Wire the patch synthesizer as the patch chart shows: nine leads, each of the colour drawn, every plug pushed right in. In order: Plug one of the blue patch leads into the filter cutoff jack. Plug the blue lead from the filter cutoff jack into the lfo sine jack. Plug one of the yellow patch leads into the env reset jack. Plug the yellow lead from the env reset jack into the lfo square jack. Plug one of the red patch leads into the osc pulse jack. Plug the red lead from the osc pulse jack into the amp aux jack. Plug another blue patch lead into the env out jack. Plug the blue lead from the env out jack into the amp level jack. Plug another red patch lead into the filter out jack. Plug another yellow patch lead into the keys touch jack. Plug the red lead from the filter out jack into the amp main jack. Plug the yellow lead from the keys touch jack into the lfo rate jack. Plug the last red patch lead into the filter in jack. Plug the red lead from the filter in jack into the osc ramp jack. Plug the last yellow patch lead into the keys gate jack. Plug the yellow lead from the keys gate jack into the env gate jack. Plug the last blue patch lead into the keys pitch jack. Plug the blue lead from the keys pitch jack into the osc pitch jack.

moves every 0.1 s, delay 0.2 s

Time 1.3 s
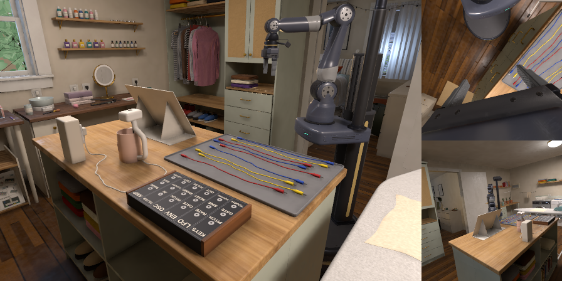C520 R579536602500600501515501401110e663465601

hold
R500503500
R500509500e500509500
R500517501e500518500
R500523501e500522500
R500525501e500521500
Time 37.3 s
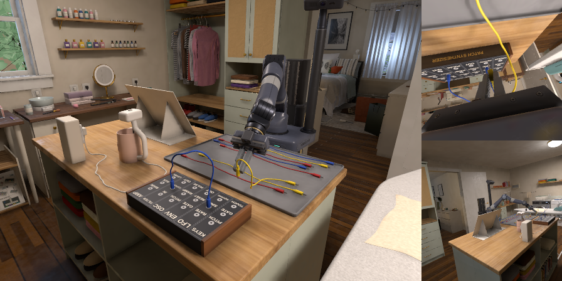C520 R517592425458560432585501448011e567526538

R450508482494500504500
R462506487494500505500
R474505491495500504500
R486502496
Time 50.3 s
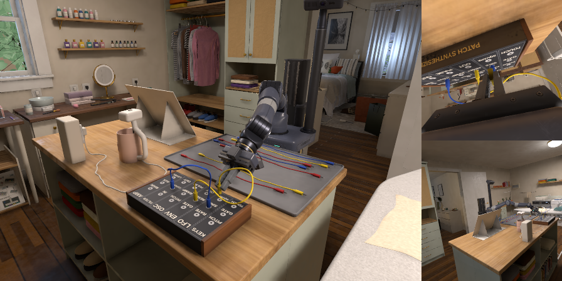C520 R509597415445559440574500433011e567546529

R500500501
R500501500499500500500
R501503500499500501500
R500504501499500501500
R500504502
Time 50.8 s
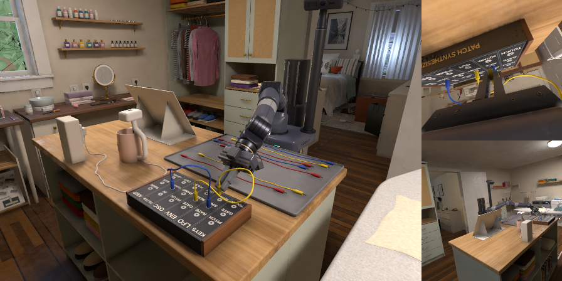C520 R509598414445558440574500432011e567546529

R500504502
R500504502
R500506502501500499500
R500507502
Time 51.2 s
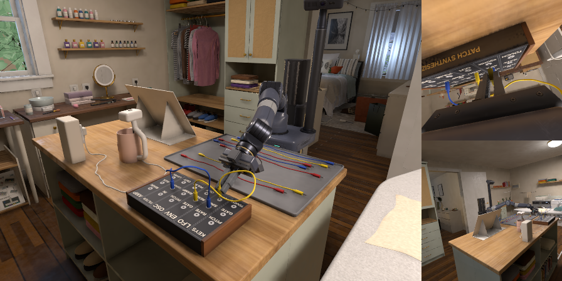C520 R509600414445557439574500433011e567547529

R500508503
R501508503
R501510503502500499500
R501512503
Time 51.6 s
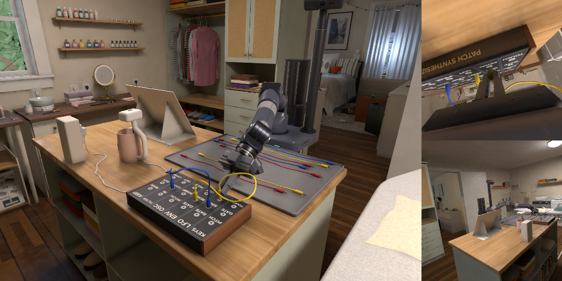C520 R509601414445557439574499433011e567547528

R501513504
R501514504
R500511503
R500510503
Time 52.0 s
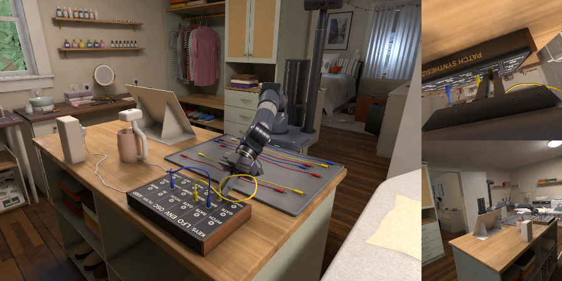C520 R509603414445557439574500433011e567548528

R500508503
R500507503
R500505503
R500503502501501499500
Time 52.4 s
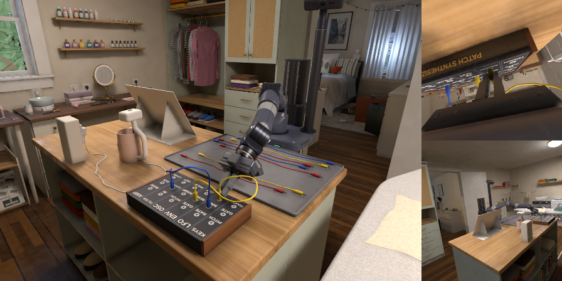C520 R509603414445557439574500433011e567548528

R500502502
R500501502
hold
hold
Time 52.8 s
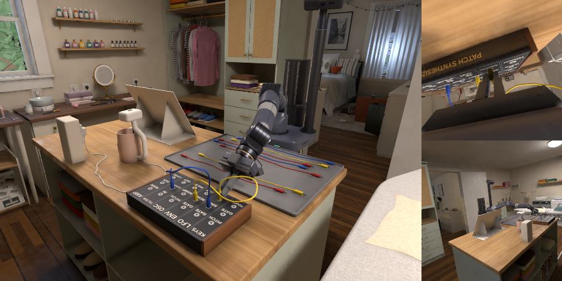C520 R509603414445558440574500432011e567548528

hold
R500500502500500500512
hold
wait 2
R503495505
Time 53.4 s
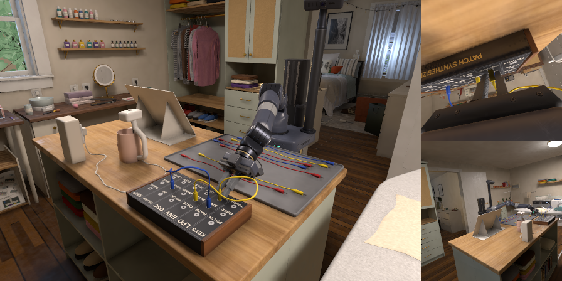C520 R509603414445558440574500432023e567548528

R511486513
R520477523
R529470532
R538469537500501499500
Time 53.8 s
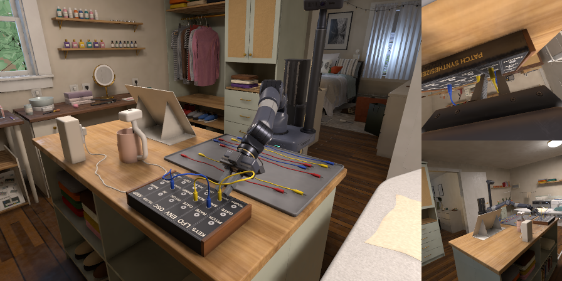C520 R512599418445558440574500432023e570536532

R545473538500503496500
R549478539501506490500
R550484540501511480500
R550489542501516471500
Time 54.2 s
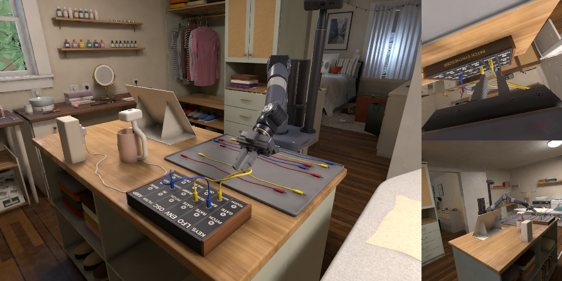C520 R529587433446560441572496431023e580513544

R546494545502518468500
R542497549502518466500
R540499552502518465500
R539500548502518466500
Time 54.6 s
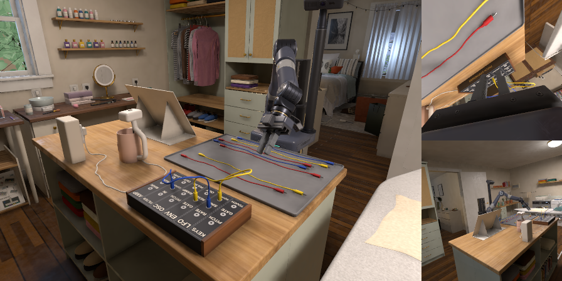C520 R549583451462579453547473416023e585500558

R544500539502518466500
R549500526502518466500
R555499512502518466500
R559500502502518465500
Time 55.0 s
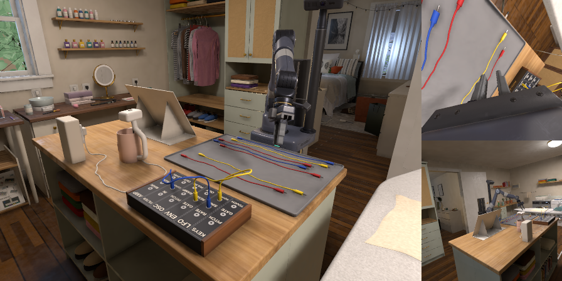C520 R567583470493591460505461408023e586492569

R558504496501518465500
R551511494501518466500
R538523494501517466500
R524534495501517467500
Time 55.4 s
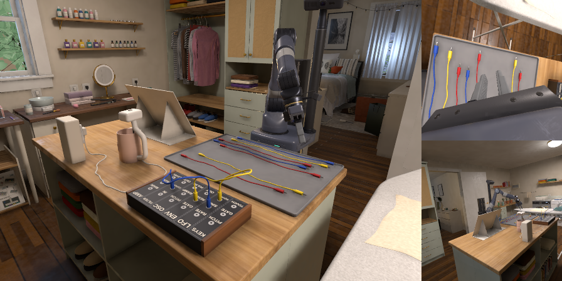C520 R591585470527587459462471412023e588493568

R511544496500516471500
R503545497500512478500
R498537498499506488500
R499525500499502496500
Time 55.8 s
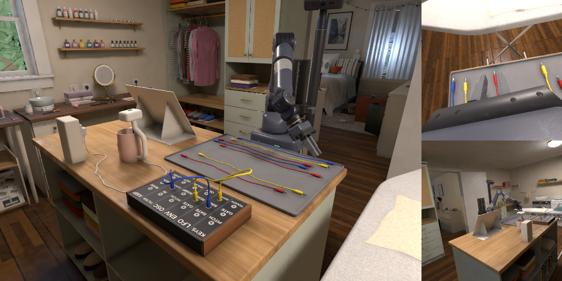C520 R600601469551571451434496425023e583501556

R499511501
R500503501
hold
hold
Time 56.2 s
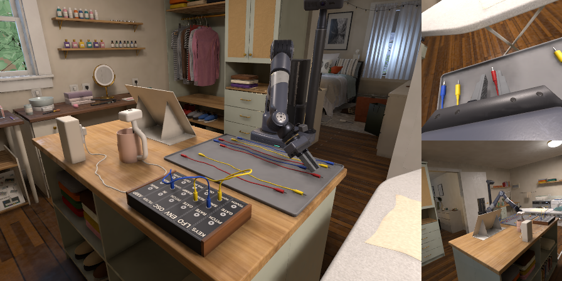C520 R600610469554567449431500427023e581505552

hold
R501501498500500499500
R501503495
R501504497
R500505500
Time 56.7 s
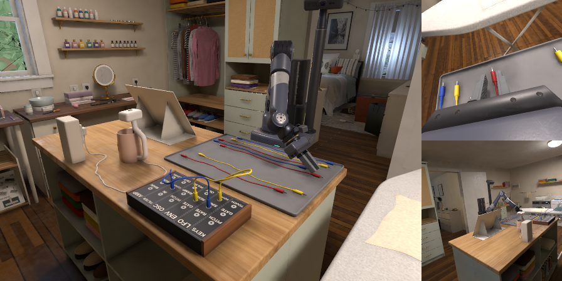C520 R600611467554567449431500427023e581506551

R500505501
R500506501
R500506501
R499505501
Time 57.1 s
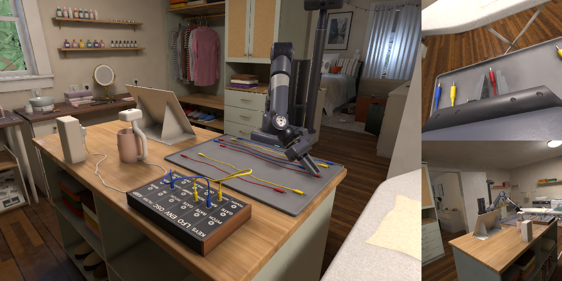C520 R601614467554567449431500427023e581508549

hold
hold
hold
hold
hold
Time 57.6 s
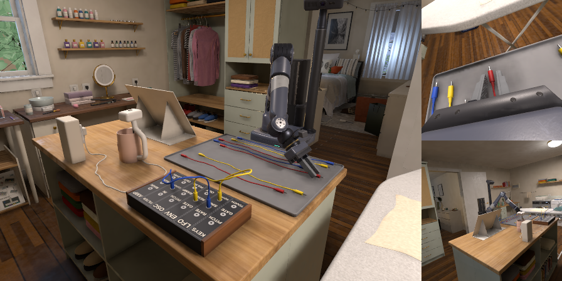C520 R600615467554567449431500427023e580509548

R500501502500501500477
hold
hold
R500501501
hold
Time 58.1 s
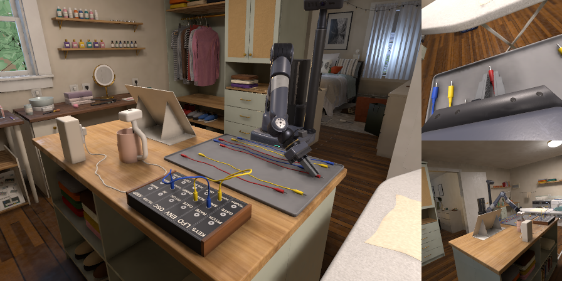C520 R600615467554566448431500428011e580508549

hold
R498493501501499501500
R495478500501498503500
R486465499499493509500
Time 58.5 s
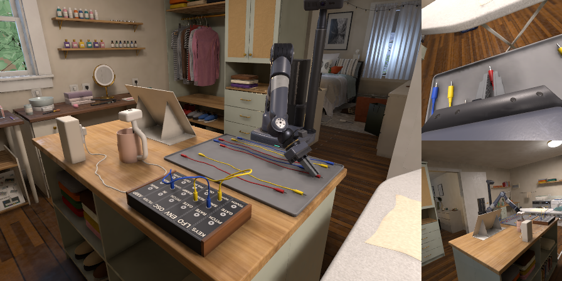C520 R600614467554567449431500427010e581508549

R474459499499485520500
R458465500499480528500
R444478501499479530500
R434488501499480530500
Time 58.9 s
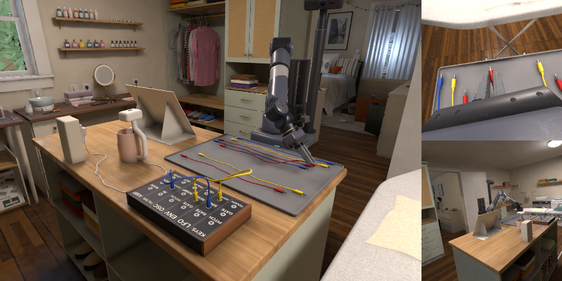C520 R589599466544579457449483416010e581501557

R430493501499480530500
R429495501499479531500
R429496501499479531500
R429495501499480530500
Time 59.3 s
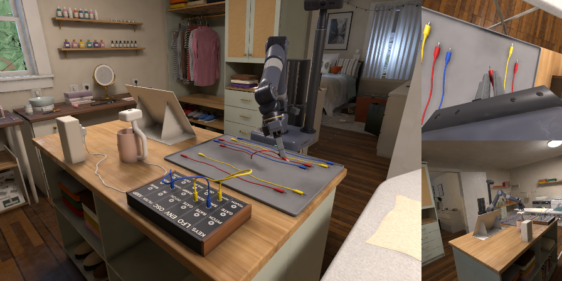C520 R560595466517592466489468406010e575502558

R429495501499480529500
R428496501499479530500
R428496500498479530500
R430497496498479530500
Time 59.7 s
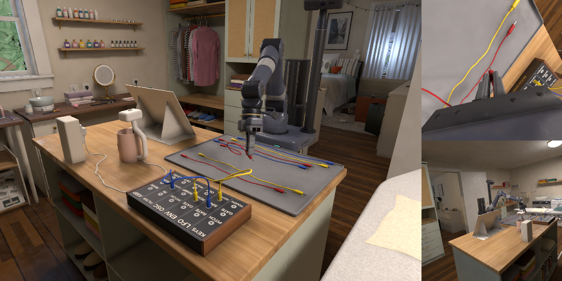C520 R529593466487593466532471410010e570504557

R432499489499479530500
R440502475499481528500
R451507459499484523500
R466509449499489516500
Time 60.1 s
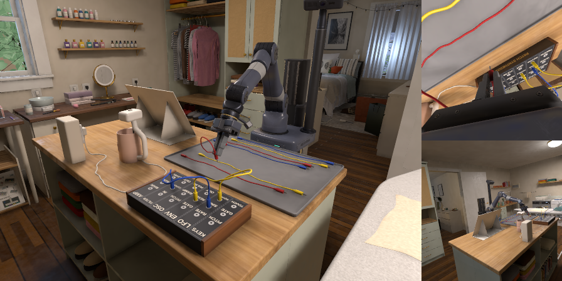C520 R501592460462581456566491425010e562510554

R480508447
R490506451
R496506463
R498505477
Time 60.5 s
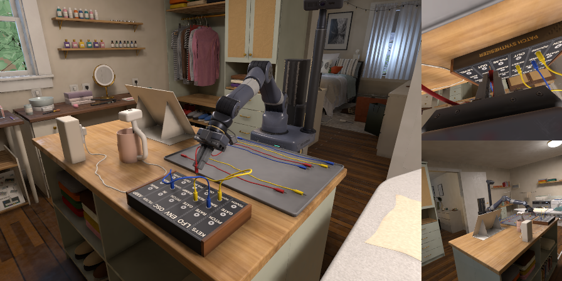C520 R490596438455575452573501432010e556532540

R500502490
R501500498
hold
hold
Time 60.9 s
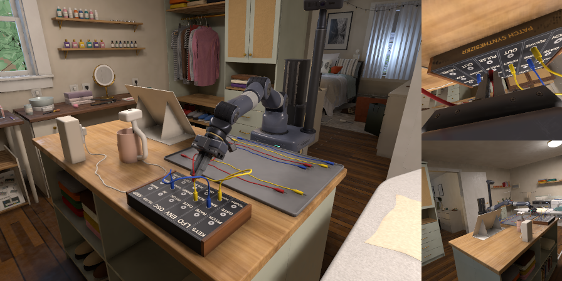C520 R489597432455575452573500432010e555542535

hold
hold
hold
hold
hold
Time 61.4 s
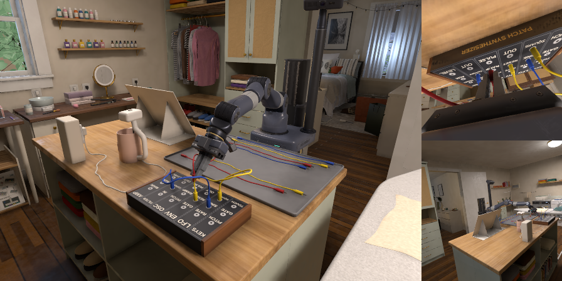C520 R489597432455575452573500432010e555542535

hold
hold
hold
hold
